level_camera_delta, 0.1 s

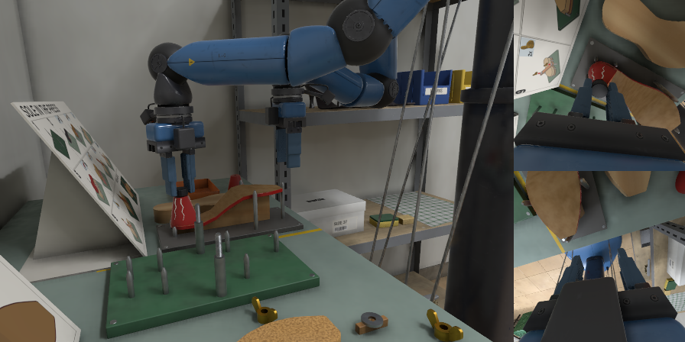R 64 138 742, 0 100 0, -23 0 97, 59. L -151 165 631, 0 100 0, 80 0 61, 26. Base. Camera 1083, -1 21 98, 100 3 0

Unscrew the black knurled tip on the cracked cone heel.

R500500500 L501499500500456500510
